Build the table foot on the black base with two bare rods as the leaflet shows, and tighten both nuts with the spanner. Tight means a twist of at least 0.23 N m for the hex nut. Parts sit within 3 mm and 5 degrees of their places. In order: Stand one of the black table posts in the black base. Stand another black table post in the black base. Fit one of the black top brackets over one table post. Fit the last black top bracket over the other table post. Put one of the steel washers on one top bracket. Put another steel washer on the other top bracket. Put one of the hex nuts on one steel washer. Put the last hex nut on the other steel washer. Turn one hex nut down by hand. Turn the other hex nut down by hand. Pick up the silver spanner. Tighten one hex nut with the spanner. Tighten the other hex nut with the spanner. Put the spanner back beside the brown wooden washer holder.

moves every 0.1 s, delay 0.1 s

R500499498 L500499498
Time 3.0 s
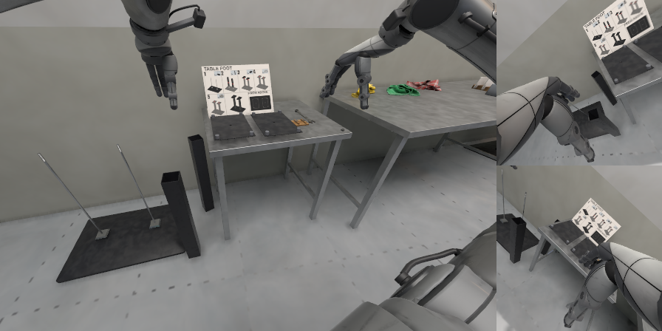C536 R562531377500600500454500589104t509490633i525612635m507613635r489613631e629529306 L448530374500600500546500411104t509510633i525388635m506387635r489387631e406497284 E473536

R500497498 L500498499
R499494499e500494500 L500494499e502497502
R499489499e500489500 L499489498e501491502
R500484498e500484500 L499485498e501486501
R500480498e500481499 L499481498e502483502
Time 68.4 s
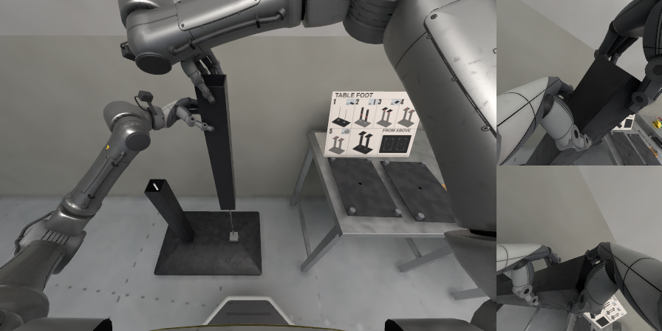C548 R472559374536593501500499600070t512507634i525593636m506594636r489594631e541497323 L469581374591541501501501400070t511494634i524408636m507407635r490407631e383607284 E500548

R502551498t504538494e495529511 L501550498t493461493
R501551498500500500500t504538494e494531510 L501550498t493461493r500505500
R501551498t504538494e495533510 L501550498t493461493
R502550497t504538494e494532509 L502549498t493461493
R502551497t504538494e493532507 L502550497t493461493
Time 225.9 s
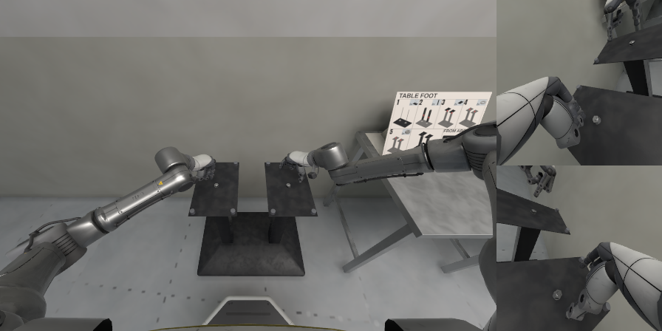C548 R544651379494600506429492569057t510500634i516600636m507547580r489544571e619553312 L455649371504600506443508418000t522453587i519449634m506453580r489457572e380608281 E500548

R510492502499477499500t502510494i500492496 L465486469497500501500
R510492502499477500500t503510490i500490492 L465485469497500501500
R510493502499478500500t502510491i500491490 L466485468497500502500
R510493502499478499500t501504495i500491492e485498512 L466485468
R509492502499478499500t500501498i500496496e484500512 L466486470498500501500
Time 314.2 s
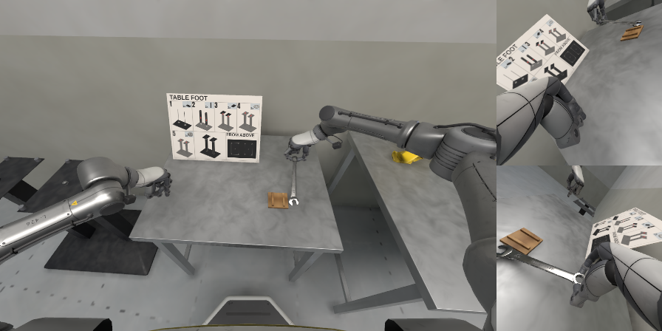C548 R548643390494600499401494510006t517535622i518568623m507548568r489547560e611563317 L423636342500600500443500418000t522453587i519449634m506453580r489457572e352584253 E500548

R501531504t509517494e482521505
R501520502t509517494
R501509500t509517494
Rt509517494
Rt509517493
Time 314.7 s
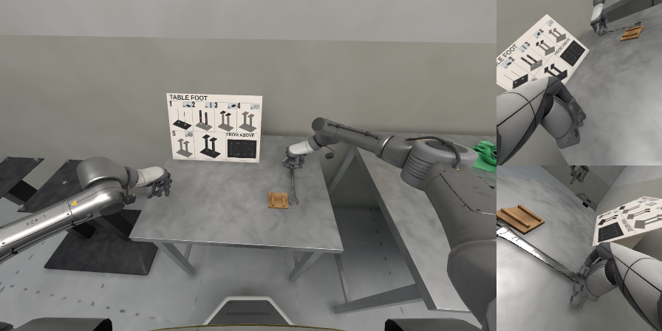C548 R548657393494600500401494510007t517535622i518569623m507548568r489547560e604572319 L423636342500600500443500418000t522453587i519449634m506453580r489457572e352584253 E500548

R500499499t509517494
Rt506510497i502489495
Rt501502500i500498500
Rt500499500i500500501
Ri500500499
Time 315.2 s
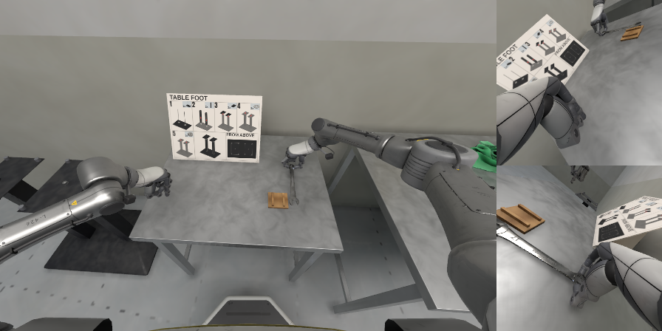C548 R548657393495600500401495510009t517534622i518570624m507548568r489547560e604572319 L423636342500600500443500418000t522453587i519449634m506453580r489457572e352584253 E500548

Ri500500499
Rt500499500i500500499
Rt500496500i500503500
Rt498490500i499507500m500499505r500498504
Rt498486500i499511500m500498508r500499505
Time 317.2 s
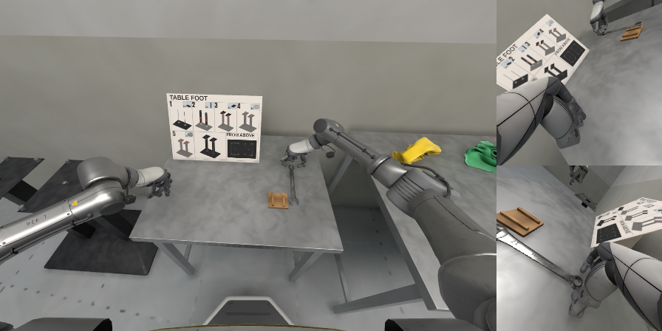C548 R548653393495600501401495511026t515521623i517580624m507547580r489543571e603589311 L423636342500600500443500418000t522453587i519449634m506453580r489457572e352584253 E500548

R506472475499518499500
R507480467499524500500
R507485464499525500500
R507488464499525500500
R506488465499525500500
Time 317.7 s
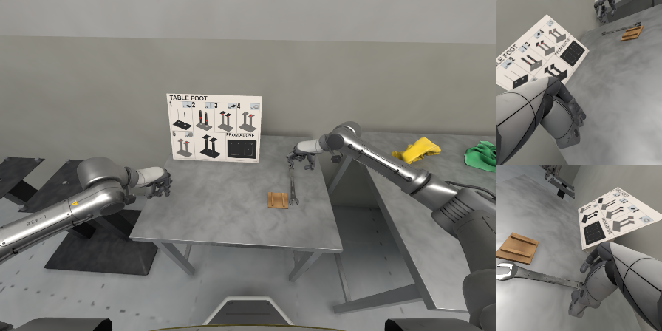C548 R552640379497600501412497547026t515521623i517580624m507547580r489543571e621589296 L423636342500600500443500418000t522453587i519449634m506453580r489457572e352584254 E500548

R506488465499525500500
R507488465500525500500
R507488464499525500500
R506488465499525500500
R507488466499525499500e501518475
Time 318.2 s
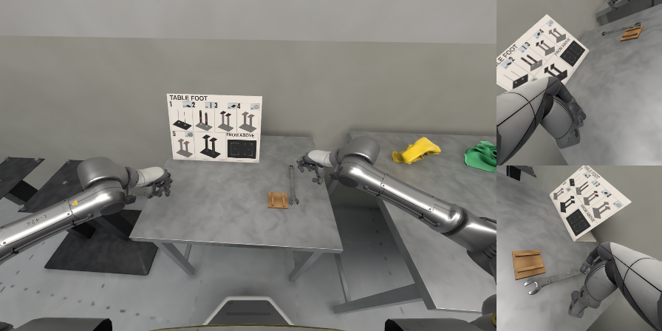C548 R555634360498600501443498582026t515521623i517580624m507547580r489543571e632593277 L423636343500600500443500418000t522453587i519449634m506453580r489457572e352584254 E500548

R507488465499525499500
R507488465499525499500
R507488466499525499500
R506489470498522499500
R505491474498519498500e479528493
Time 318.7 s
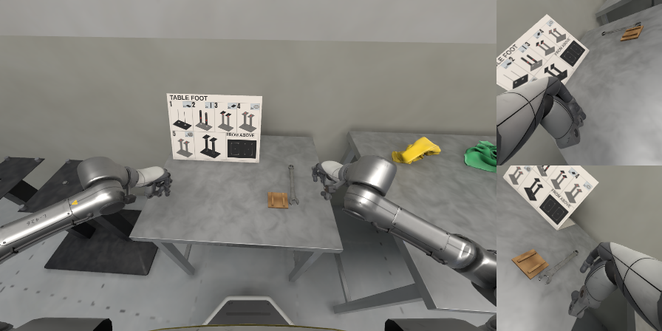C548 R559627342498600502485498599026t515521623i517580624m507547580r489543571e632602265 L423636343500600500443500418000t522453587i519449634m506453580r489457572e352584254 E500548

R503495484499512498500e476530494
R501499493e486516499
hold
hold
R500500499499500500500
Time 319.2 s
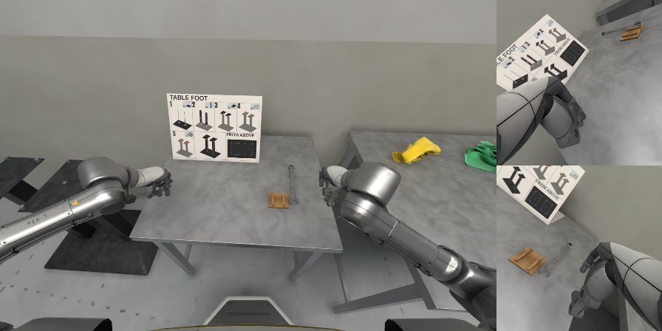C548 R561625337500600501500499600026t515521623i517580624m507547580r489543571e625611261 L423636343500600500443500418000t522453587i519449634m506453580r489457572e352584254 E500548

hold
Lt500499501i499498501
Lt499498512i499485504m500500509r500501502
Lt495512536i500468505m499494528r500503519
Lt489540545i502451502m499467548r498479549
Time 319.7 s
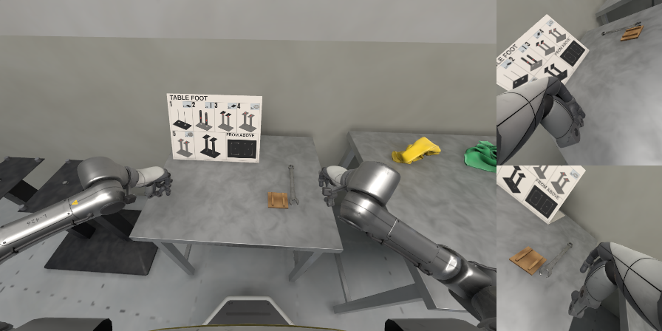C548 R561625337500600500500500600026t515521623i517580624m507547580r489543571e625611262 L423636343500600500443500418000t522451595i518440637m506454587r489458574e352584254 E500548

Lt489552531i505459498m500444542r497442555
Lt492542510i506475497m501450522r498430534
Lt496523499i504484496m501471505r502458509
Li502489497m501484500r502483498
Lr501493499
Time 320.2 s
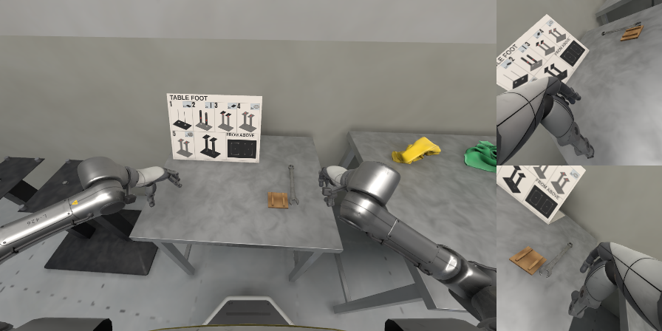C548 R561625337500600500500500600026t515521623i517580624m507547580r489543571e625611262 L423636343500600500443500418098t509508634i524394637m506394635r488393632e352584254 E500548

hold
Lm500499500
hold
hold
hold
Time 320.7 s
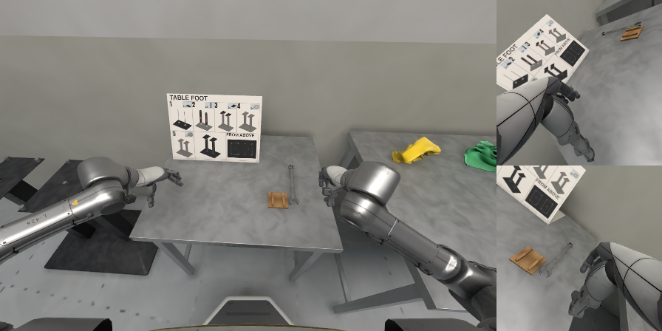C548 R561625337500600500500500600026t515521623i517580624m507547580r489543571e625611262 L423636343500600500443500418104t509510633i524390636m507387635r488387631e352584254 E500548

hold
hold
hold
hold
hold
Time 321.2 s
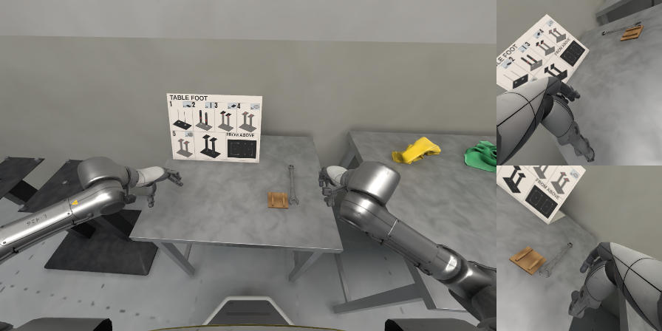C548 R561625337500600500500500600026t515521623i517580624m507547580r489543571e625611262 L423636343500600500443500418104t509510633i524390636m507387635r488387631e352584254 E500548

done
